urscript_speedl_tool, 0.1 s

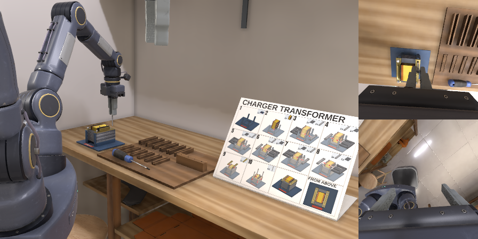R -40 12 615, 0 100 0, 20 0 -98, 110. L -275 349 1476, 0 100 0, 74 0 -67, 8. Base. Camera 493, 1 25 97, 100 -3 0

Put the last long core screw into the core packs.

speedl(in_tool([0.000, 0.000, 0.000, 0.00, 0.00, 0.00]), a=5) # right
rq_move(0) # right
speedl(in_tool([0.002, -0.002, 0.036, 0.00, 0.00, 0.00]), a=5) # left
rq_move(255) # left
set_base([0.000, 0.000, 0.00])
